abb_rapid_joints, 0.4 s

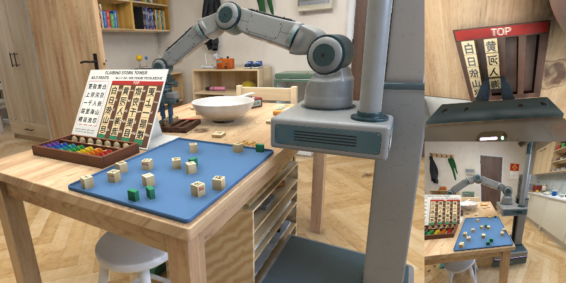R joints 8 64 16 61 -18 56 -93, 727 -1 42, 1 0 -100, -98 -21 0, 23. Torso joints 496. Base. Camera -159 1058 334, 51 -81 -28, -85 -52 -5
MoveAbsJ [7.7,64.3,15.8,61.3,-17.5,56.2,-92.9], vmax, fine, tool0;
g_MoveTo 22.9;
Set_torso [496.4];
Set_base [0.0,0.0,0.0];

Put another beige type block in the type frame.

MoveAbsJ [7.8,64.8,15.8,61.4,-17.6,55.7,-93.0], vmax, fine, tool0;
g_MoveTo 13.1;
Set_base [0.0,0.1,0.0];
